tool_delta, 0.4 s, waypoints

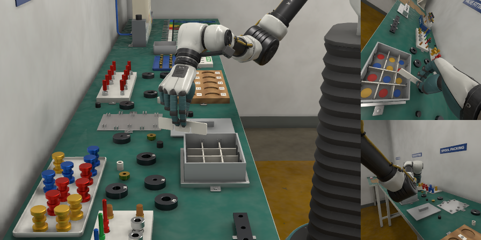R 1 441 1184, -4 100 -8, -37 -9 -92, 0, tips 15 39 124, 23 53 125, 7 53 125, -10 43 56, -22 42 51. Base. Camera 551, 0 35 94, 100 0 0

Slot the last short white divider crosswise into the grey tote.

R582544501500503464500t501510497i500496499m499495498r500500500l500500500 B500500500
